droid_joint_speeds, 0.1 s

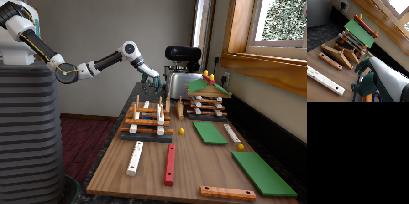R joints 38 13 80 1 -81 14, 617 -360 137, 3 -2 -100, 94 -33 3, 33, tips 15 23 124, 24 71 126, 6 71 125, -10 40 66, -21 39 60. Torso joints 460. Base. Camera 329 -1282 366, 30 91 -28, 95 -29 6

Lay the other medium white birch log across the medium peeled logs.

[-0.17, -0.51, -0.10, -0.52, 0.25, 0.15, 0.66, 0.000, 0.000, 0.000, 0.000, 0.000, 0.000, 0.000, 0.000, 0.000, 0.000, 0.000, 0.000, 0.000, 0.000, 0.000, 0.000, 0.000, 0.000, 0.00]
